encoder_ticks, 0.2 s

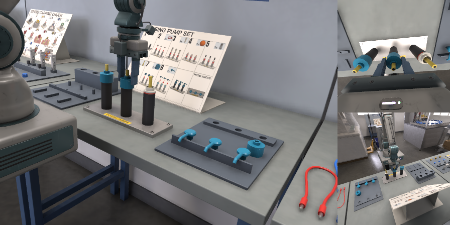R joints 14 14 5 131 -2 35 -6, 415 -53 123, 0 0 -100, -2 -100 0, 42. Torso joints 562. Base. Camera -199 -610 339, 78 51 -36, 57 -82 8
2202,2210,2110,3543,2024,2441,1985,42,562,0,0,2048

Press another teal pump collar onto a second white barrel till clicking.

2201,2217,2110,3544,2022,2433,1986,30,562,0,0,2048
